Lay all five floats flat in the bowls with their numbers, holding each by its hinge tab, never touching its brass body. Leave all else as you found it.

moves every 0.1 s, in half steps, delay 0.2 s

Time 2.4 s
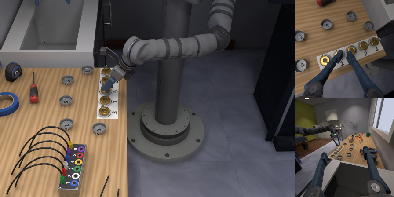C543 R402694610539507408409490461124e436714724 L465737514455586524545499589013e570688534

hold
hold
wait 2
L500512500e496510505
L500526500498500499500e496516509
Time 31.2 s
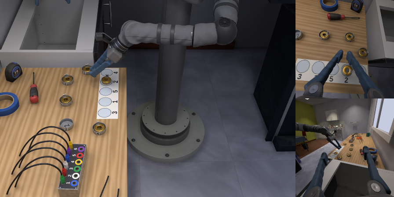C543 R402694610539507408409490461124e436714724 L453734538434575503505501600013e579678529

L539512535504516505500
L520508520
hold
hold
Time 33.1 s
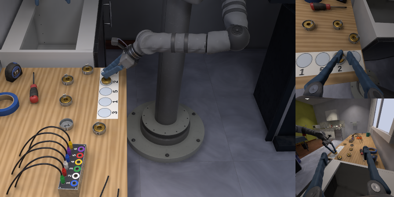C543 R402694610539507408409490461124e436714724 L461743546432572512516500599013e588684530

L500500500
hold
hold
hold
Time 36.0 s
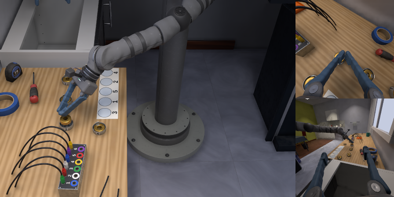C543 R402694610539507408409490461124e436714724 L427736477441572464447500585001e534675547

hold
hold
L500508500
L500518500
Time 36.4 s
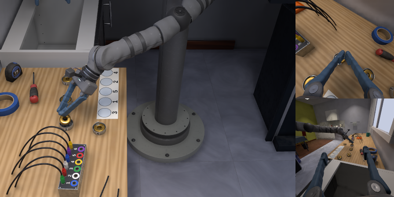C543 R402694610539507408409490461124e436714724 L427737477441572464447500585001e534675547

L502526501
L500526500
L503522500
L500518500
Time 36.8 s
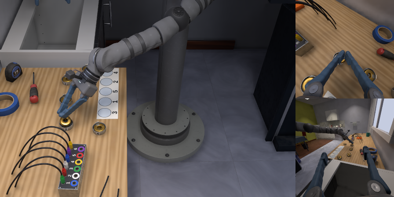C543 R402694610539507408409490461124e436714724 L427740477441572464448500585001e532677548

L500514500
L500512500500500500510
L500506500500500500507
hold
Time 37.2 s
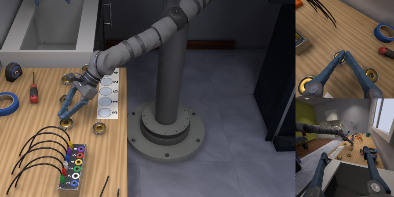C543 R401695610539507408409490461124e436714724 L427742477441572464448500585001e530677550

hold
hold
hold
hold
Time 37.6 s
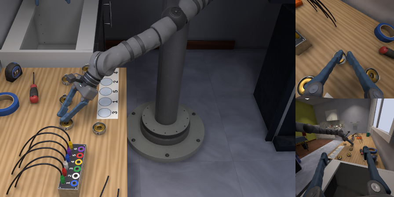C543 R402694610539507408409490461124e436714724 L427743477441572464448500585013e530677550

hold
L500484500
L503464502
L516434505
L533414509500500500540
L559404518500500500540
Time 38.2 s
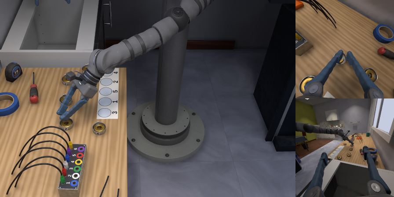C543 R401694610539507408409490461124e436714724 L427738477441572463448500585013e535676546

L583404525501500498540
L606416535501500498540
L619430537503500500540
L619448537503502500540
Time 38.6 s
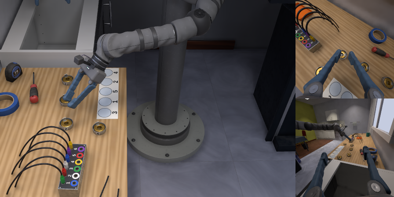C543 R401694610539507408409490461124e436714724 L439722481441572462447501585052e557670532

L611460534503502500540
L586474528503502500540
L562482520501500498540
L535490513501500498530
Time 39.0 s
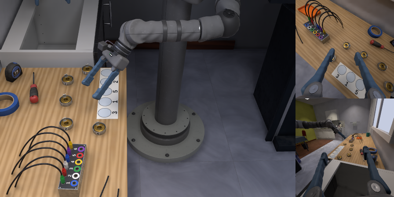C543 R402694610539507408409490461124e436714724 L458714487441572463447501585094e579667526

hold
hold
hold
hold
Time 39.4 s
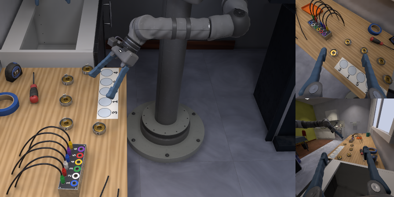C543 R402694610539507408409490461124e436714724 L463713489441572463447501585123e584666526

hold
hold
hold
hold
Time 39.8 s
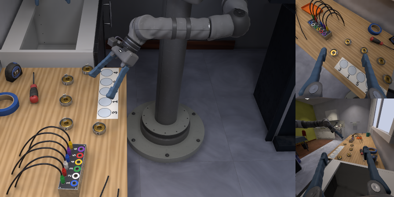C543 R402694610539507408409490461124e436714724 L463713488441572463447501585123e583666526

hold
hold
hold
hold
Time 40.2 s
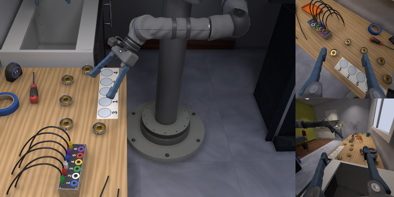C543 R402694610539507408409490461124e436714724 L463713488441572463447501585123e583666526

done
